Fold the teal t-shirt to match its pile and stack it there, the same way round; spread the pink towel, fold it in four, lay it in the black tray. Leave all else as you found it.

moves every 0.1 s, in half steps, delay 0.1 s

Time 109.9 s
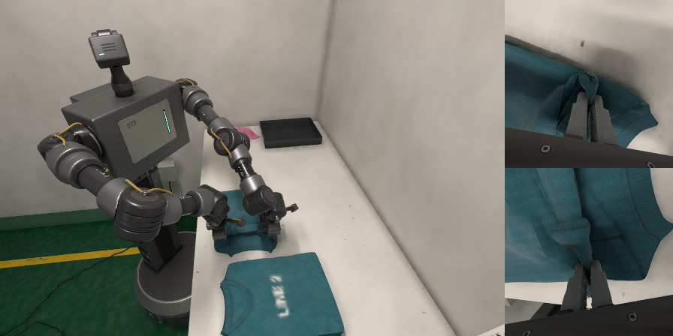C538 R465709417497594534510534407007e434609353 L513709421497594533511533406007e480621445

hold
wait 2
R500500500500500500540 L500500500500500500540
R500500500500500500540 L500500500500500500540
R500500500500500500540 L500500500500500500540
R500498500500500500539
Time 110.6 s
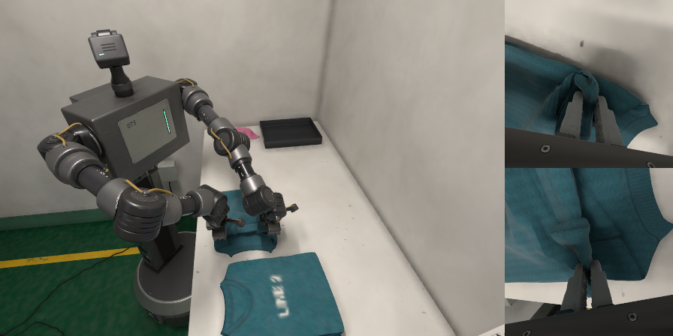C538 R465709416497594534510534407018e434609353 L513709421497594533511533406031e480621445

hold
hold
hold
R500502500494500500500 L498508504496500500500
R500506500486500499500 L500510502488500499500
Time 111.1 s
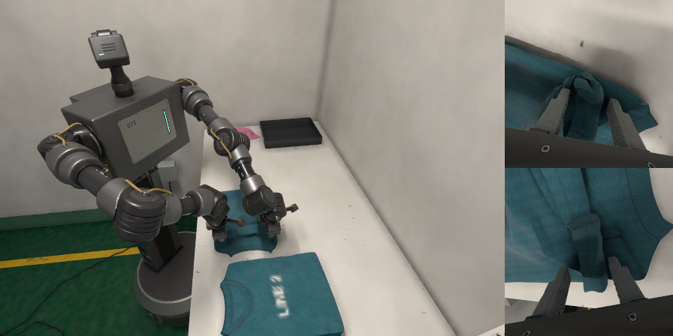C538 R465709416497594534510534406050e434609353 L513709421497594533511533406050e481621445

R500508502480500499500 L502508502482500499500
R500510504474500498500 L506502498476500498500
R500510502468500498500 L502506498468500498500
R500508496466500496500 L501504492464500496500
R501504486470500496500 L499502484468500496500
